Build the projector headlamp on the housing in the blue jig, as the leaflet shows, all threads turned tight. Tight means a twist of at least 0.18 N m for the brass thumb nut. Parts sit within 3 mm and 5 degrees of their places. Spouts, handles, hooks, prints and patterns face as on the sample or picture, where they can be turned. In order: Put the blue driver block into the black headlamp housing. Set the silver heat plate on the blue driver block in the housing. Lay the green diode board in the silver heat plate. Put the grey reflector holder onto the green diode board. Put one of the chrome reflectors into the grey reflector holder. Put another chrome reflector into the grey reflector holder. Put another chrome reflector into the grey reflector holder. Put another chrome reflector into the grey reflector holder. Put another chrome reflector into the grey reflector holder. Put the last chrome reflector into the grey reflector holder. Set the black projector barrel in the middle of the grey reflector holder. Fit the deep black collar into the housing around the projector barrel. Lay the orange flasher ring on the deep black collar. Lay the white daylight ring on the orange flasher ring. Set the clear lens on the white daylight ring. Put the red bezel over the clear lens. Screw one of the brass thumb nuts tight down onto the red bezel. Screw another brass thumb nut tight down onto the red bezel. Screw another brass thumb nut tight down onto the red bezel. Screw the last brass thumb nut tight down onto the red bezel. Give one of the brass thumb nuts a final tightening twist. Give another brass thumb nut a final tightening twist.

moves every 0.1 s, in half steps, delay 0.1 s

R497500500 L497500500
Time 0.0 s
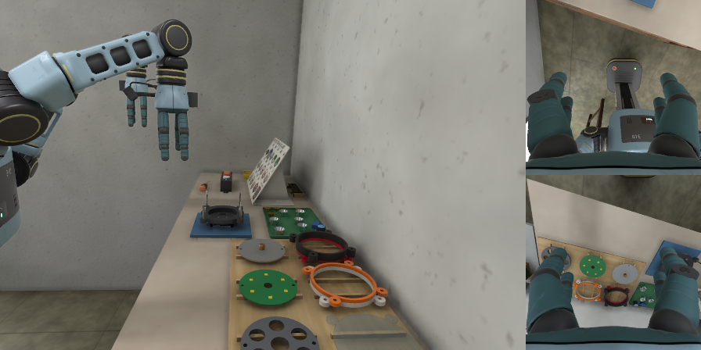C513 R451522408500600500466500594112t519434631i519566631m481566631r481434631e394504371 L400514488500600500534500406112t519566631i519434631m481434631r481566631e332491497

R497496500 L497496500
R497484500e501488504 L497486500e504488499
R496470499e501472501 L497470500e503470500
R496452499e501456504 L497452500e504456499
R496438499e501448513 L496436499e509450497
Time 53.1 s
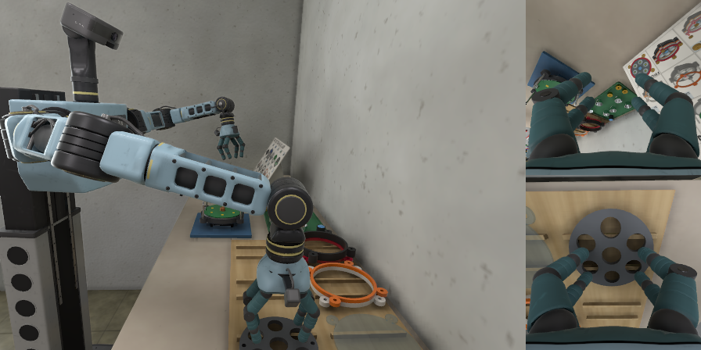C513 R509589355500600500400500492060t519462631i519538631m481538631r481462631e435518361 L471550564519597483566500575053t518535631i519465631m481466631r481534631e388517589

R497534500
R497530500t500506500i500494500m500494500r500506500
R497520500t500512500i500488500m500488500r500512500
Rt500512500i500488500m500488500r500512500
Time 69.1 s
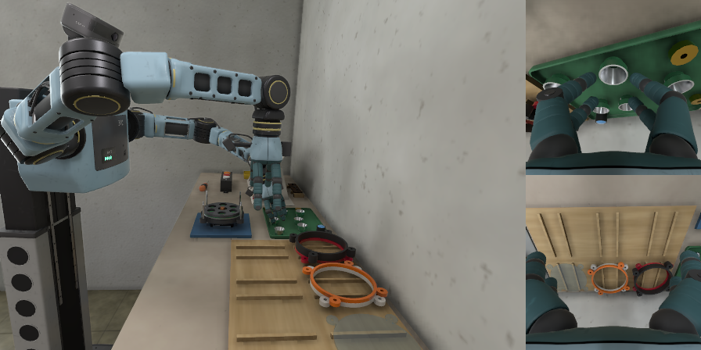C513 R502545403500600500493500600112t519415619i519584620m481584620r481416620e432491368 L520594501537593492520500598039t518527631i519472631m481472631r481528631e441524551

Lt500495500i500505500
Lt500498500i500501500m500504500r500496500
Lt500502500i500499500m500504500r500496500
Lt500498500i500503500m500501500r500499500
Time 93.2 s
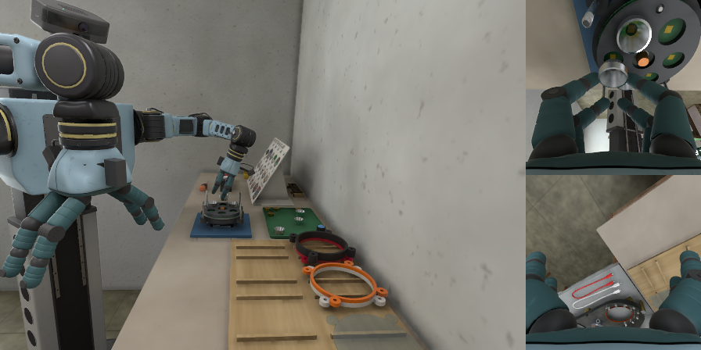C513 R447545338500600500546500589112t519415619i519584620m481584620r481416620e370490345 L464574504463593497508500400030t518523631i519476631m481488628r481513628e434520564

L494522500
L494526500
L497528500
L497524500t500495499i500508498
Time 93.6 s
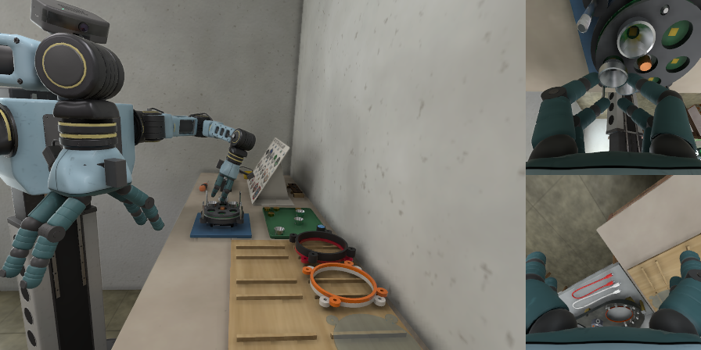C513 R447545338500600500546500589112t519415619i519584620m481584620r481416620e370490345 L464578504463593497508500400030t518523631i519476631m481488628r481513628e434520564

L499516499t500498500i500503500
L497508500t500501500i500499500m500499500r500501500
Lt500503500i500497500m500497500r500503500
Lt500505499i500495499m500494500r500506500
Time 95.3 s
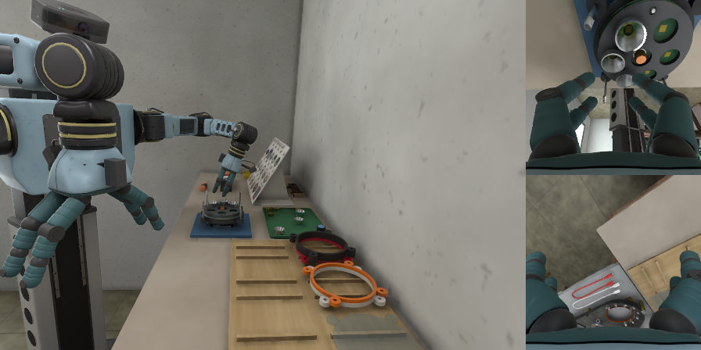C513 R446545338500600500546500589112t519415619i519584620m481584620r481416620e370490345 L467570504463593499503500400045t518531631i519469631m481470631r481530631e436519563

L634472501501576501500
L646490501501584501500
Re503502500 L648504501500586500500e593486409
L646518504500586500500
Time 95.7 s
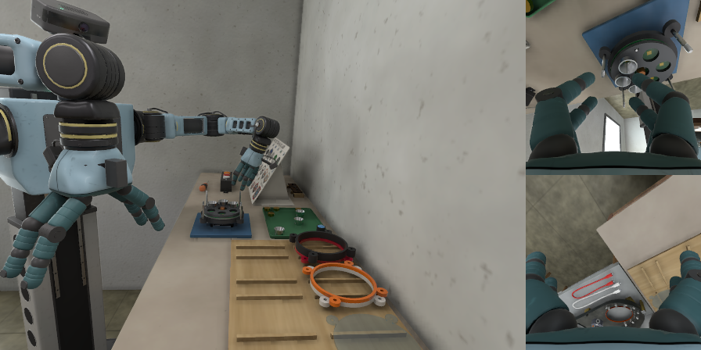C513 R447546338500600500546500589112t519415619i519584620m481584620r481416620e370490345 L491565505465592515459499409045t518531631i519469631m481470631r481530631e454517550

L643534504501584499500
L639552505501582496500
L636566505501580496500
L631574506501578496500
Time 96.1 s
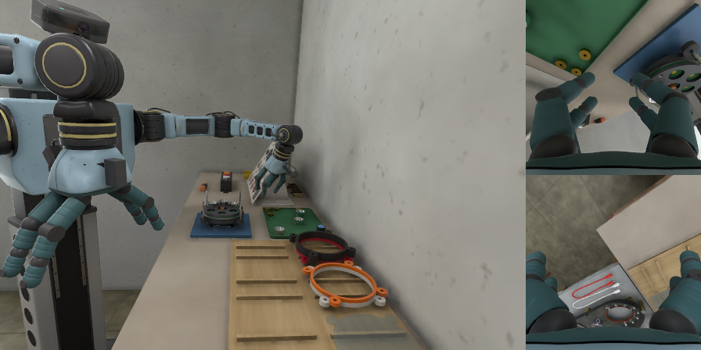C513 R447545338500600500546500589112t519415619i519584620m481584620r481416620e369490345 L510571506473593526427498431045t518531631i519469631m481470631r481530631e462517539

L624574505501574496500
L614570506501570496500
L593558504501558496500
L571544504501544496500
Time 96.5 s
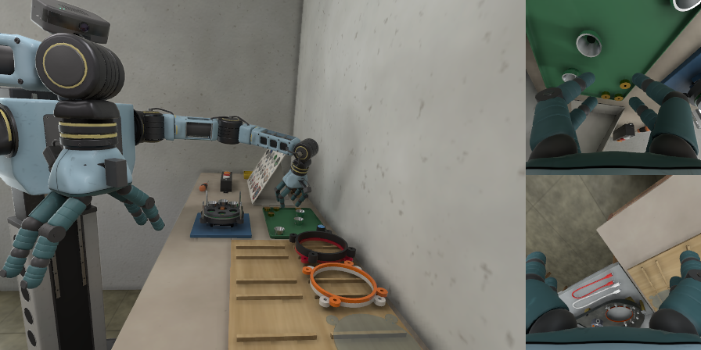C513 R447545338500600500546500589112t519415619i519584620m481584620r481416620e369490345 L532584507486593535406498467045t518531631i519469631m481470631r481530631e471521520

L542526503501528496500
hold
hold
hold
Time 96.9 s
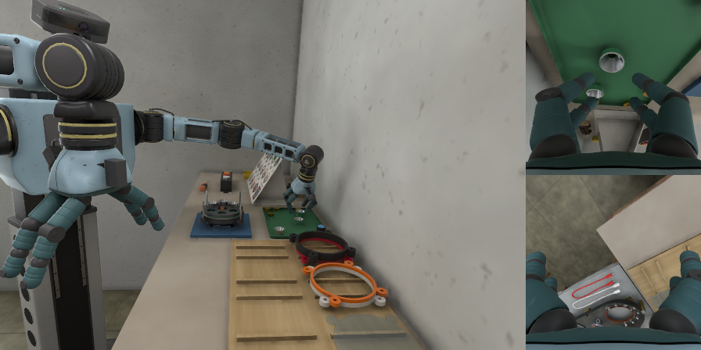C513 R447545338500600500546500589112t519415619i519584620m481584620r481416620e369490344 L538587508491593536402499478045t518531631i519469631m481470631r481530631e472522515

hold
hold
L499516501
L499532501
L497544500
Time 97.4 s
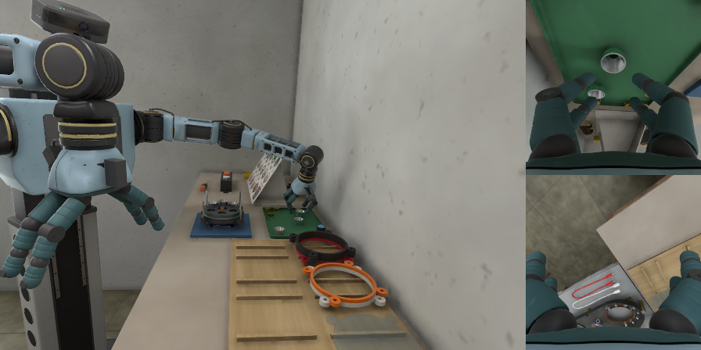C513 R447545338500600500546500589112t519415619i519584620m481584620r481416620e369490345 L538588508492593537402500479045t518531631i519469631m481470631r481530631e472524515

L497542500t500494500i500506500m500506500r500494500
L496530501t500499500i500502500m500502500r500498500
Lt500495499i500508498m500507499r500493499
Lt500495500i500506500m500505500r500496500
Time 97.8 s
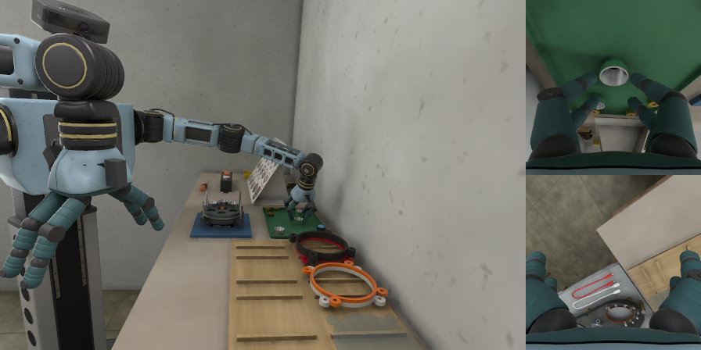C513 R447545338500600500546500589112t519415619i519584620m481584620r481416620e369490345 L539595508492593537402500479039t518528631i519472631m481472631r481527631e472526513

Lr500496500
Lt500501501i500499501m500504501r500496501
Lt500502500m500504500r500496500
L497498500t500497499i500504499m500502500r500499500
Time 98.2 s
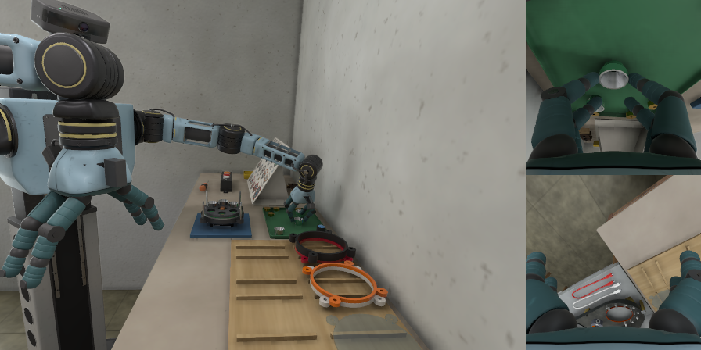C513 R446545338500600500546500589112t519415619i519584620m481584620r481416620e369490345 L538595508492593537402500479034t518525631i519475632m481477631r481523631e472526513

Lt500493498i500510497m500506498r500495498
Lt500491498i500513497m500508497r500492498
L497494500r500493498
L497478500
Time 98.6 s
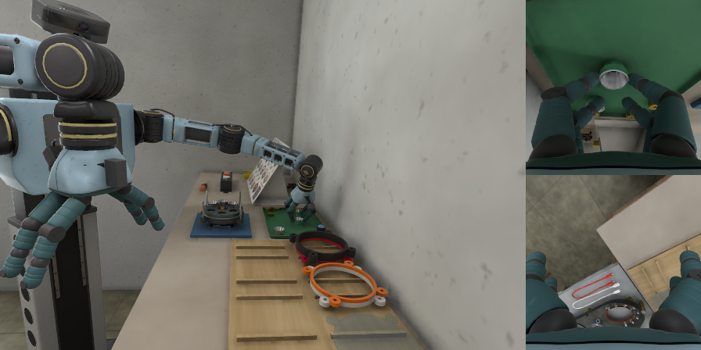C513 R447545338500600500546500589112t519415619i519584620m481584620r481416620e369490345 L539595508492593537402500479031t518524631i519476631m481482630r481518630e472526513

L493458498
L479430495
L459408492
L424400485
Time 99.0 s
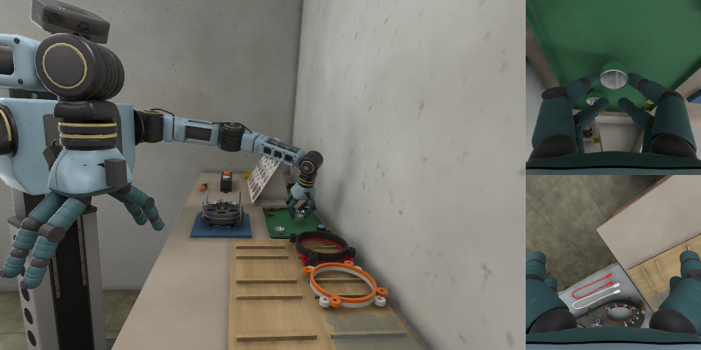C513 R447545338500600500546500589112t519415619i519584620m481584620r481416620e369490345 L537588507492593537402500479031t518524631i519477631m481487628r481514629e471522518

L390402476
L368408470
L353414467
L348424464500500503500
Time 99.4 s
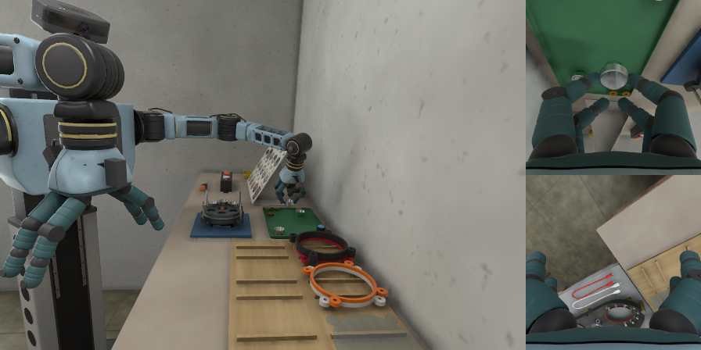C513 R447545338500600500546500589112t519415619i519584620m481584620r481416620e369490345 L522573503494593536402501480031t518524631i519477631m481487628r481514629e465516534

L342434464
L338454462e471490542
L338474462e475492535
L352510468
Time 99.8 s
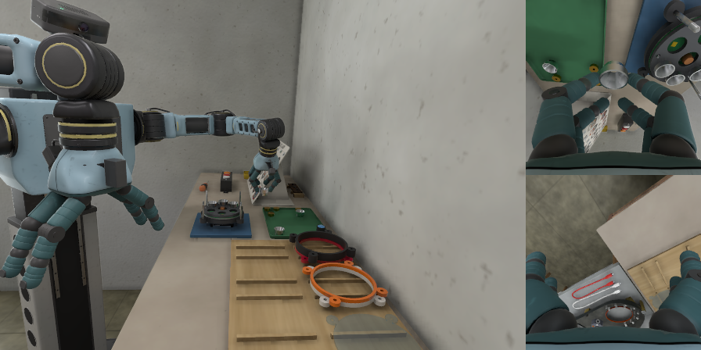C513 R447545338500600500546500589112t519415619i519584620m481584620r481416620e370490345 L501564498494593536402501480031t518524631i519477631m481487628r481514629e461515541

L376542473
L415562482
L452566491
L477550497
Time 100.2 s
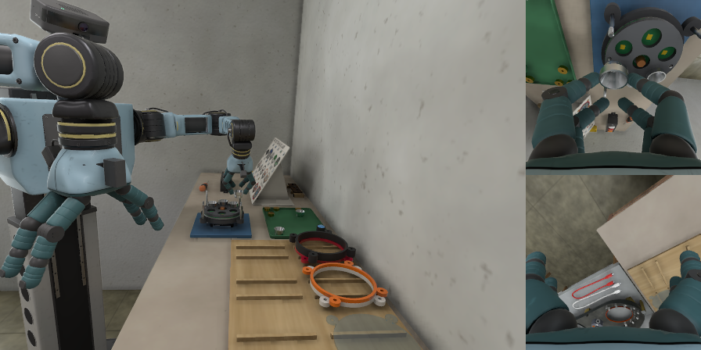C513 R446545338500600500546500589112t519415619i519584620m481584620r481416620e370490345 L480569493493593537402501480031t518524631i519477631m481487628r481514629e458516545

hold
hold
hold
hold
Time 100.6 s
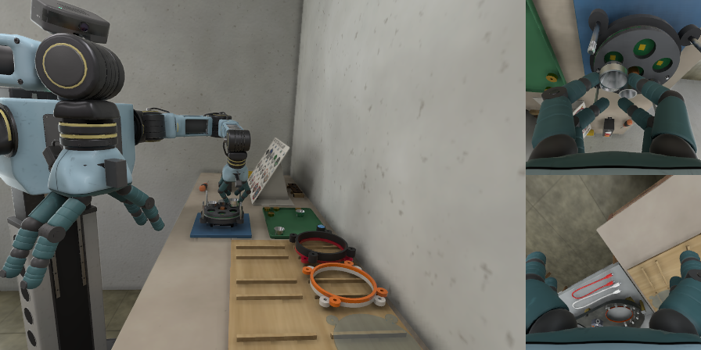C513 R447545338500600500546500589112t519415619i519584620m481584620r481416620e370490345 L478574492492593537402500480031t518524631i519477631m481487628r481514629e458517545

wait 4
L499500501
hold
hold
L500506500
L499512499
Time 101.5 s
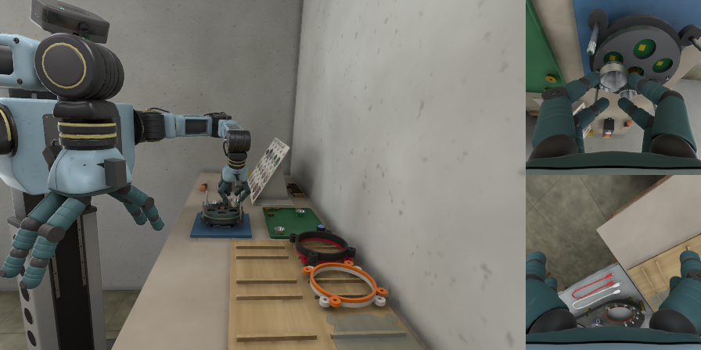C513 R447545338500600500546500589112t519415619i519584620m481584620r481416620e370490345 L478575493492593537402500480031t518524631i519477631m481487628r481514629e458517545

L499522499
L497526500
L497528500
L497524500t500495499i500509498
